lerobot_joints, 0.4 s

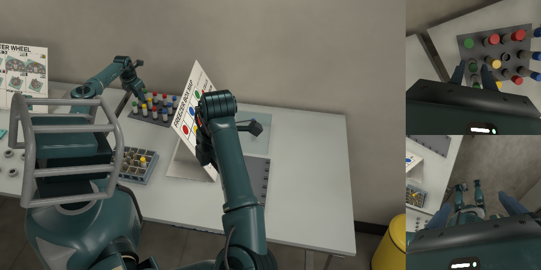R joints 135 33 -83 94 -46 115 -106, 328 -128 447, 0 0 -100, 0 -100 0, 110. L joints 78 72 -85 31 -80 69 -25, 425 748 68, 26 8 -96, 31 -95 0, 36. Torso joints 407. Base. Camera 37 -637 1122, 33 66 -68, 88 -47 -2
{"right_j1.pos": 134.7, "right_j2.pos": 32.8, "right_j3.pos": -82.7, "right_j4.pos": 94.1, "right_j5.pos": -46.5, "right_j6.pos": 115.1, "right_j7.pos": -105.9, "right_grip.pos": 100, "left_j1.pos": 78.0, "left_j2.pos": 72.1, "left_j3.pos": -84.8, "left_j4.pos": 30.8, "left_j5.pos": -79.9, "left_j6.pos": 69.4, "left_j7.pos": -25.4, "left_grip.pos": 32, "t1.pos": 407.3, "forward.pos": 0.0, "left.pos": 0.0, "turn_left.pos": 0.0}

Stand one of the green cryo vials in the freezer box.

{"right_j1.pos": 134.7, "right_j2.pos": 32.8, "right_j3.pos": -82.7, "right_j4.pos": 94.1, "right_j5.pos": -46.5, "right_j6.pos": 115.1, "right_j7.pos": -105.9, "right_grip.pos": 100, "left_j1.pos": 77.9, "left_j2.pos": 72.1, "left_j3.pos": -84.8, "left_j4.pos": 30.8, "left_j5.pos": -79.9, "left_j6.pos": 69.4, "left_j7.pos": -25.4, "left_grip.pos": 12, "t1.pos": 407.3, "forward.pos": 0.1, "left.pos": -0.1, "turn_left.pos": 0.0}
